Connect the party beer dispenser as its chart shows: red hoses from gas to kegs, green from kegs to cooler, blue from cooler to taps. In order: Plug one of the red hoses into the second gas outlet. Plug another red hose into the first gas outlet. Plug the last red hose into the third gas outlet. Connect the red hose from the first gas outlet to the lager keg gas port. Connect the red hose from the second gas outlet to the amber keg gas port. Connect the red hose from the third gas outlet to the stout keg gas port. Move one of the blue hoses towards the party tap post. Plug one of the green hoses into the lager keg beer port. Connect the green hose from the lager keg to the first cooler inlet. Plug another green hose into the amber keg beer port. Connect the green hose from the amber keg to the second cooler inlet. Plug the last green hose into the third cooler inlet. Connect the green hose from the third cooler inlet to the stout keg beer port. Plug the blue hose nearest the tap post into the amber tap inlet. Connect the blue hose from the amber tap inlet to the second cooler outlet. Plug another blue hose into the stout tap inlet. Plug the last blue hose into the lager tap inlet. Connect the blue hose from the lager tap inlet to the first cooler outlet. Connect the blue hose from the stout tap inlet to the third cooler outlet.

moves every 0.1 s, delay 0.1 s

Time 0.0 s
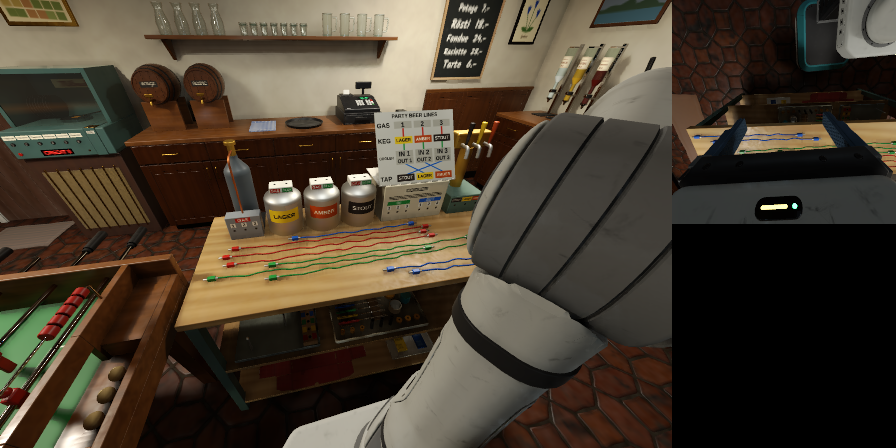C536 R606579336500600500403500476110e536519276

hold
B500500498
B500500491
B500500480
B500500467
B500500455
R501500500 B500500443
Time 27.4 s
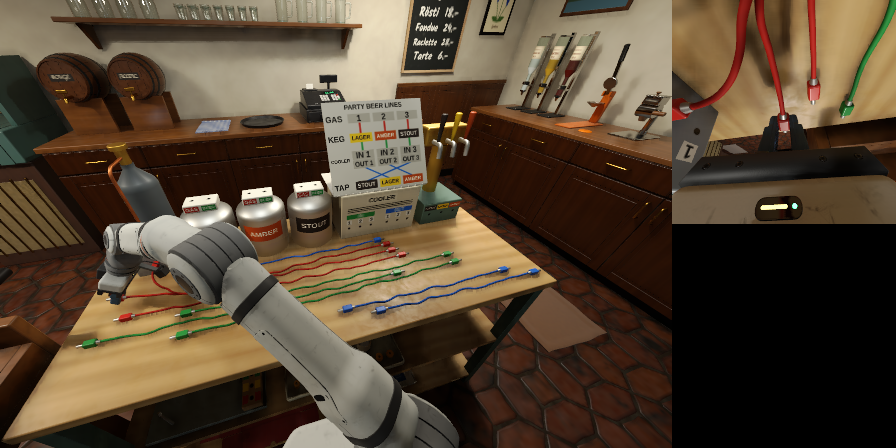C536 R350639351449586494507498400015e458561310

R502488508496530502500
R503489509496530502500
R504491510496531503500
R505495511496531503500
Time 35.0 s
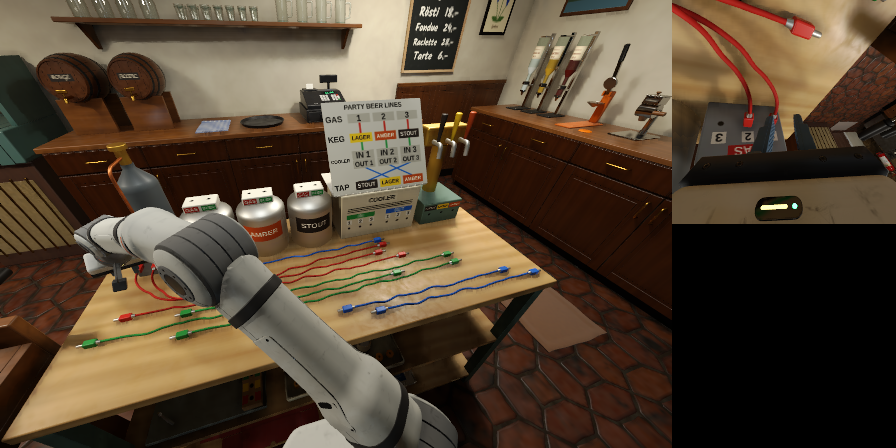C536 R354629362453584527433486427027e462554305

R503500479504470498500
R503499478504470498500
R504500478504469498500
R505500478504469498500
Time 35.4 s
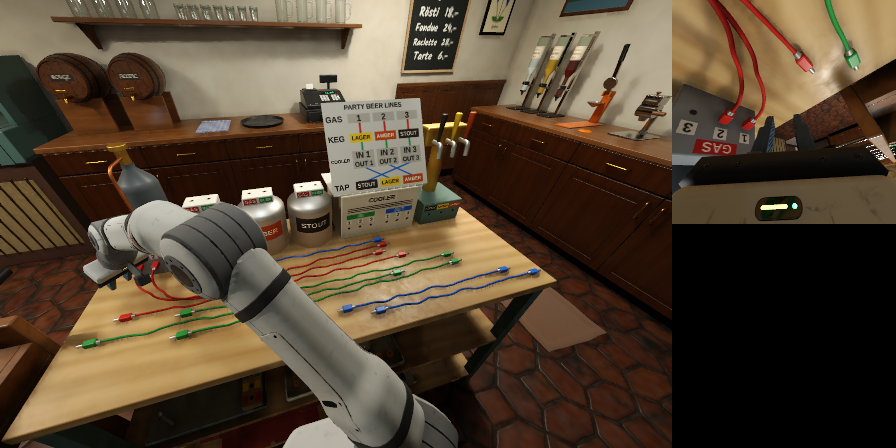C536 R355628353447584509471492404027e465551305

R505500479504470498500
R505502479504470498500
R504509481504474498500
R503515485503479498500
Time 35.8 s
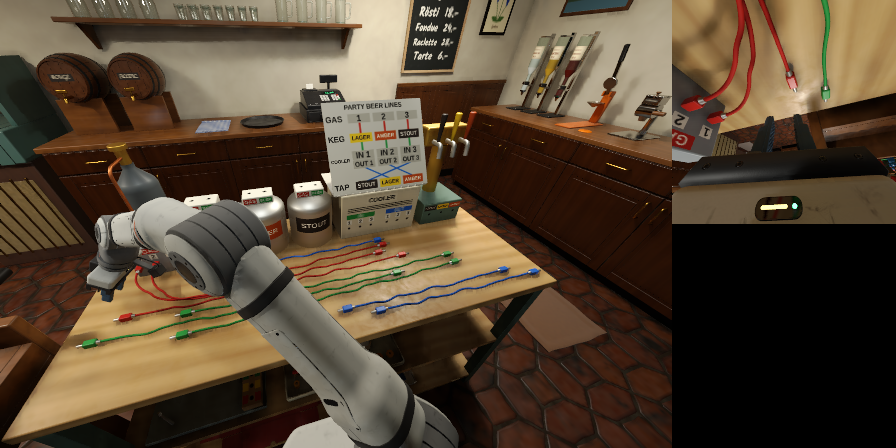C536 R357629344449585491515498401027e464552306

R502515491502488499500
R502510497
R501504499500499500500
hold
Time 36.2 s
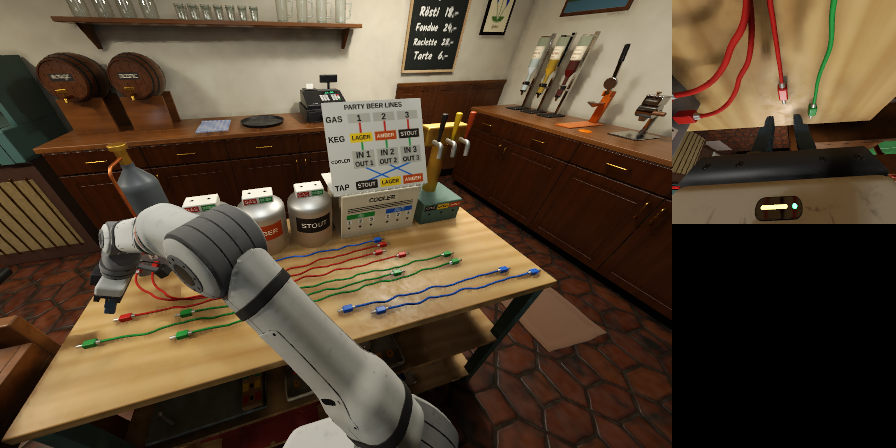C536 R358635341451586486529501404027e463553306

hold
hold
R501503500
R501508500500501500500
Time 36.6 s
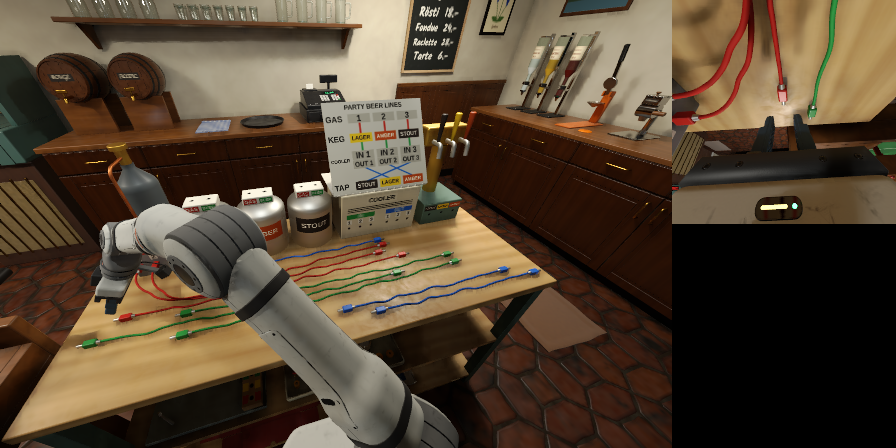C536 R358635341452586485530500405027e463553306

R502516500
R502521500500501499500
R501522501
R500518501
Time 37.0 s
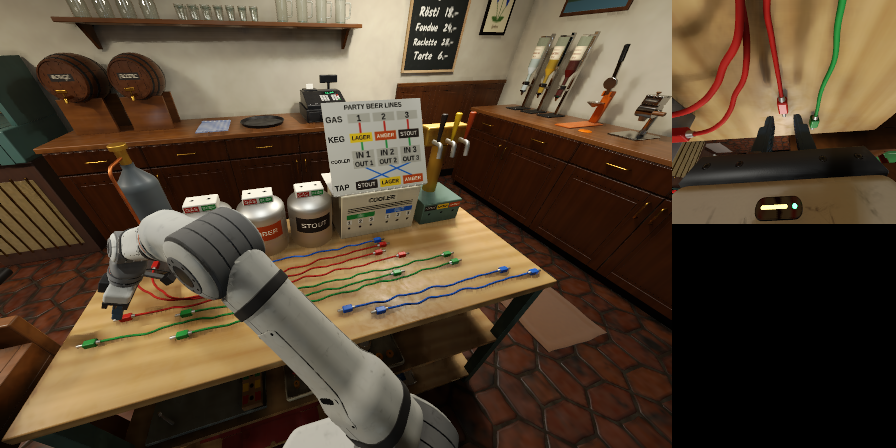C536 R359643341452587486528500404027e461556307

R501514500
R501511500
R500508500
R500504500
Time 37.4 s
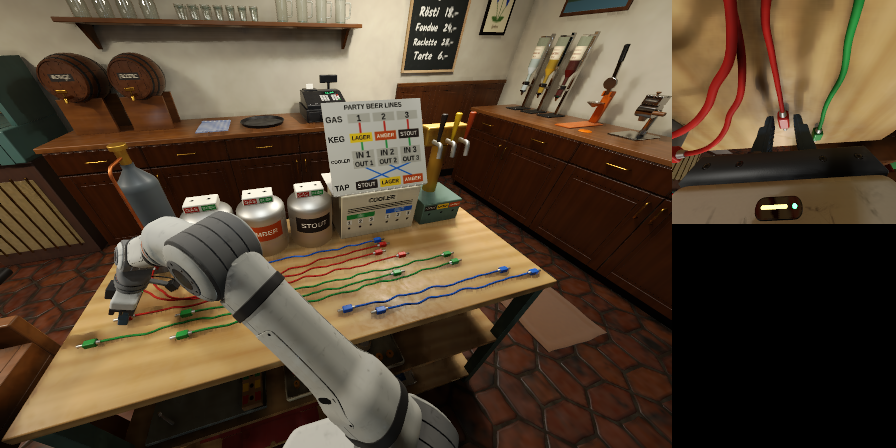C536 R359648341452587486528500404027e460557308

hold
hold
R500500500500500500473
hold
hold
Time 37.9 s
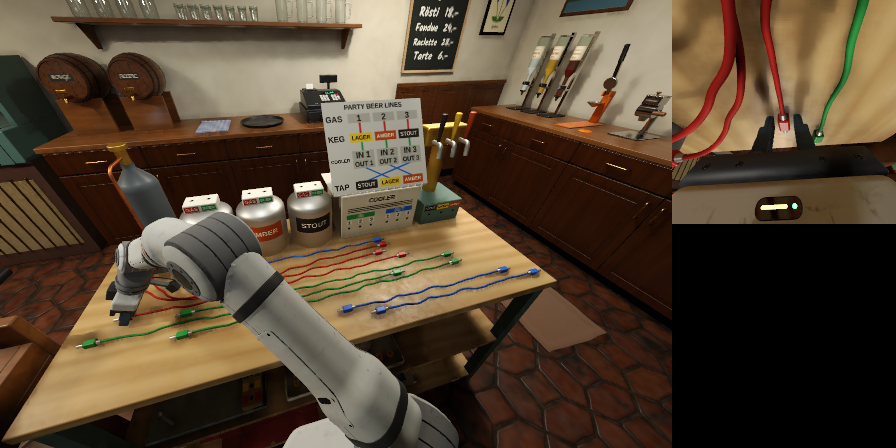C536 R359648341452587486528500404026e460557308

hold
hold
hold
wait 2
R500496500
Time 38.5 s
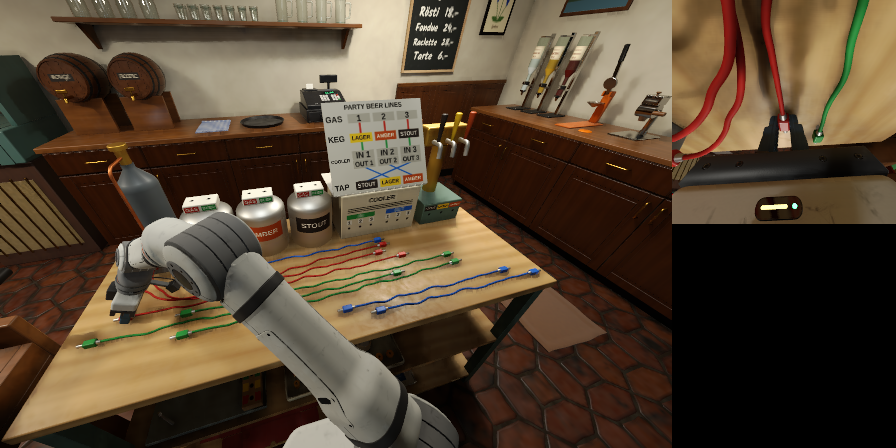C536 R359648341452587486528500404015e460557308

R500490500500501500500
R501477502500505500500
R503467505500510500500
R506471511500519500500
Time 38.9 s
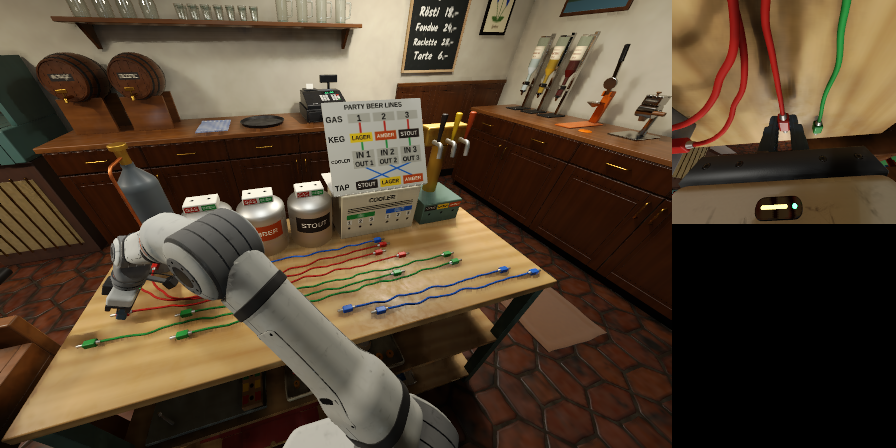C536 R360640342451587489521500402015e463553306

R508483516500526500500
R510491518500530501500
R511493520500531501500
R512494520500531500500
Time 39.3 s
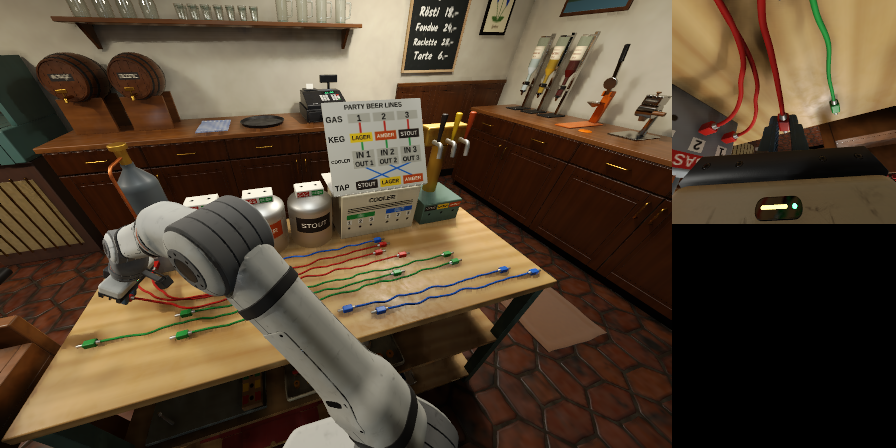C536 R363634350450586510480500402015e468547303

R512496520500530500500
R513497520500530500500
R514498520500531500500
R514501520500532500500
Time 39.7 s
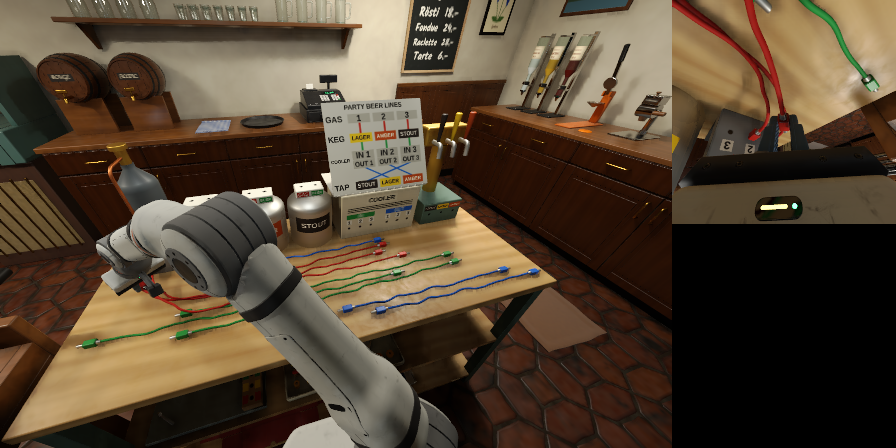C536 R369633358460586530439500420015e468546301

R514503519500531500500
R513507518500531500500
R511510518501530500500
R505510521501526500500
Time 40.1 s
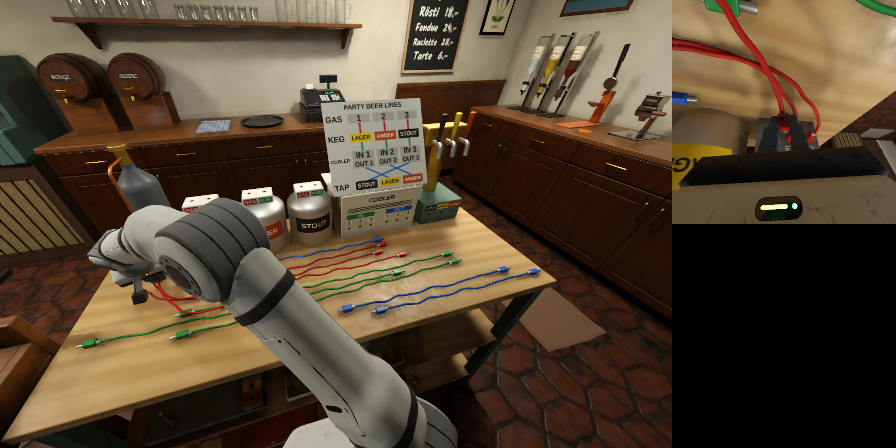C536 R375636366477586545411500455015e465549301

R500506523500520501500
R497503518500512501500
R498501510
R499500504
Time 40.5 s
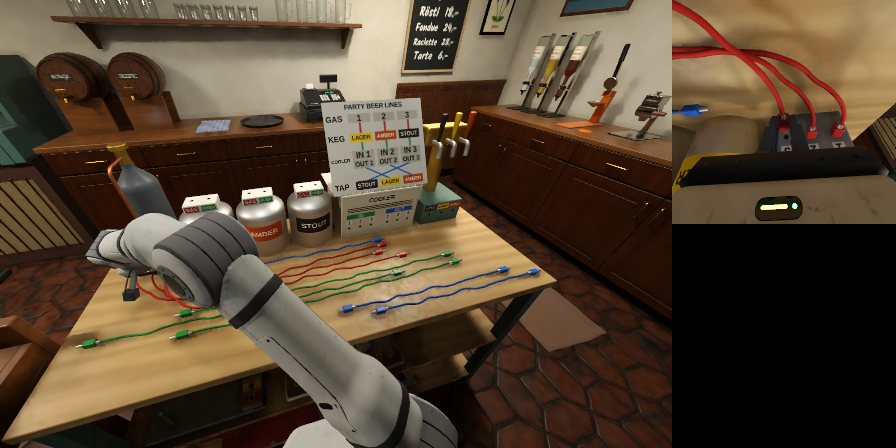C536 R374638373486586549404500473015e460555305

R500499502
hold
R500500500
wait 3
R500499501
R499500503
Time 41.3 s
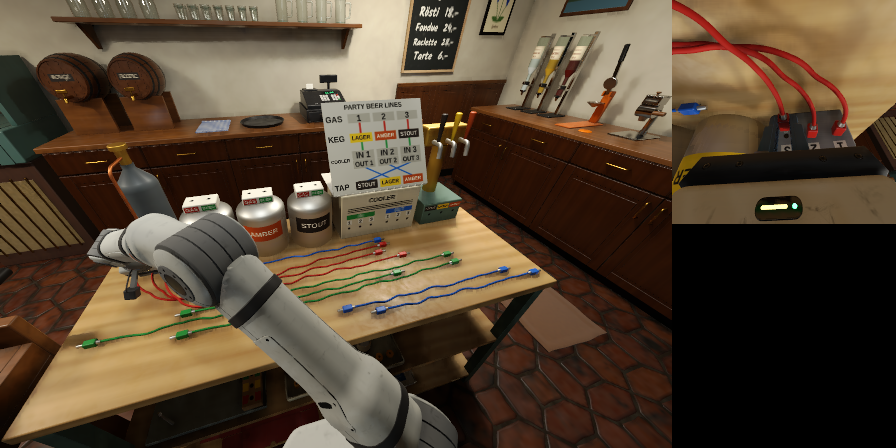C536 R374638374486586549404500473015e460556305

R499500504
R498500504499500499500
R498500504
R499501505
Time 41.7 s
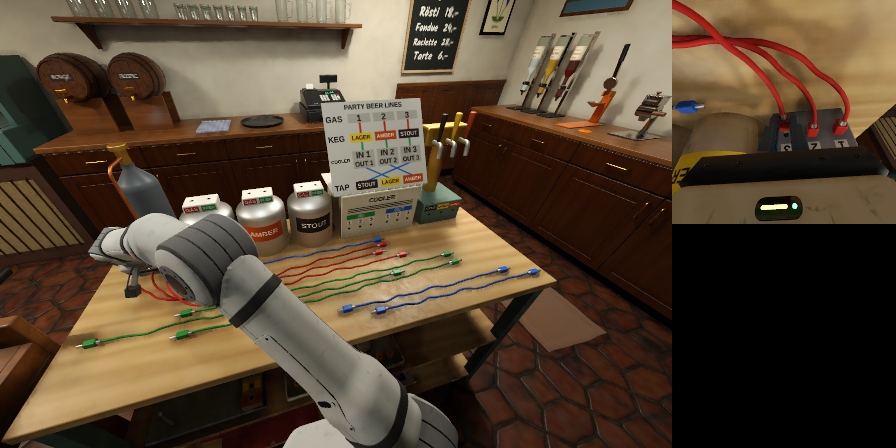C536 R373638376486586549404500473015e459558306

R499499505500499500500
R499499505
R498500504
R498500505
